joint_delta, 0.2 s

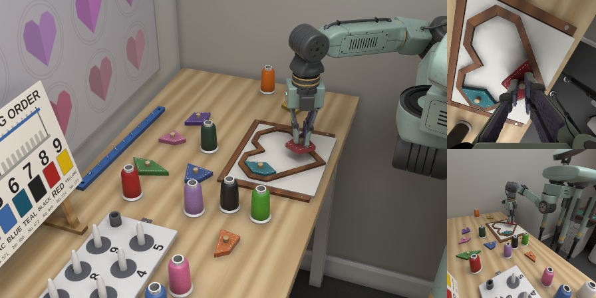R joints 82 100 -69 137 112 -96 -67, 527 -58 73, 1 0 -100, -82 -58 0, 10. Torso joints 570. Base. Camera 41 964 829, 47 -67 -58, -83 -56 -2

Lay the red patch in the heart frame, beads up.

R502494492521496509511490
